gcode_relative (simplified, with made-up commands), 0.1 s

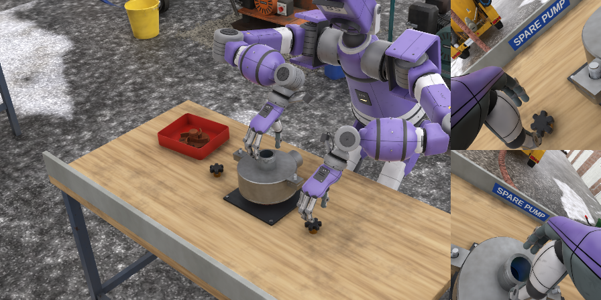R 517 -6 176, 1 1 -100, 99 -16 1, 68, tips 14 6 125, 22 89 126, 4 89 126, -13 86 122. L 556 200 82, 0 -1 -100, -99 13 0, 56, tips 15 -12 124, 21 -82 125, 4 -82 125, -13 -83 121. Base. Camera 1634 1051 1200, -56 -62 -55, -70 71 -8

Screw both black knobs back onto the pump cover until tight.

T1 G91 G1 X1.4 Y-10.3 Z5.4 A0.7 B-2.6 C0.9 S59.3
T1 M100 (thumb) 0.5 3.4 0.1
T1 M100 (index) -0.5 -2.3 0.0
T1 M100 (middle) -0.1 -2.1 -0.5
T1 M100 (ring) 0.0 -3.1 -0.5
T2 G91 G1 X0.0 Y0.0 Z0.0 A0.0 B0.0 C0.0 S56.0
